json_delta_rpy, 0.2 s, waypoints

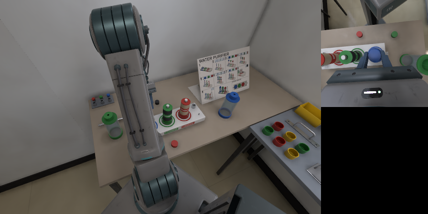R 317 -251 1052, -41 24 -88, 50 86 0, 36. Base. Head -52 49. Camera -29 88 1610, 40 -52 -75, -79 -61 0

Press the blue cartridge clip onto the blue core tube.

{"arm": {"position": {"x": -1.9, "y": 0.2, "z": -6.4}, "rotation": {"roll": 0.0, "pitch": 0.0, "yaw": -0.1}, "grip": 0.00}, "base": {"forward": 0.1, "left": 0.0, "turn_left": 0.0}, "head": {"pan": 0.1, "tilt": 0.0}}
